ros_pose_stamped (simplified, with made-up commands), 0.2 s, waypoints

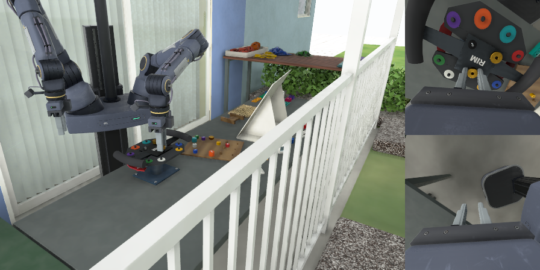R 321 -261 159, 0 0 -100, -96 28 0, 27. L 554 42 122, 1 0 -100, -76 65 -1, 23. Base. Camera 1524 -306 597, -81 43 -39, 47 88 0
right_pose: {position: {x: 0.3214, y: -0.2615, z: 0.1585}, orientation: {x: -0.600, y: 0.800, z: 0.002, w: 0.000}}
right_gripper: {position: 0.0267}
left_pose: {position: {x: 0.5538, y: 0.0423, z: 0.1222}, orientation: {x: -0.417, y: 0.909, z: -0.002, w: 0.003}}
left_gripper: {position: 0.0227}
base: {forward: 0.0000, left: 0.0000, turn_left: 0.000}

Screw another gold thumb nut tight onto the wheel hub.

right_pose: {position: {x: 0.3214, y: -0.2614, z: 0.1584}, orientation: {x: -0.600, y: 0.800, z: 0.001, w: 0.000}}
left_pose: {position: {x: 0.5536, y: 0.0418, z: 0.1247}, orientation: {x: -0.172, y: 0.985, z: 0.001, w: 0.000}}
left_gripper: {position: 0.0000}
